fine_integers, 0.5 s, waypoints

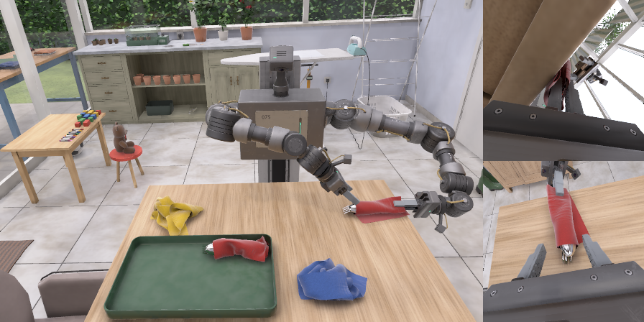R 465 227 80, -7 70 -71, 100 10 0, 65. L 454 389 29, 4 -100 3, 43 4 90, 7. Base. Camera 1459 -66 756, -88 -7 -48, -6 100 -4
46470,22684,7987,-16619,-18313,-6867,6544,45433,38878,2943,15065,3726,-3248,741,0,0,0

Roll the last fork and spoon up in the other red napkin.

46311,22639,8057,-16592,-18332,-6851,6544,44960,37538,2937,14941,4268,-3800,577,0,0,0
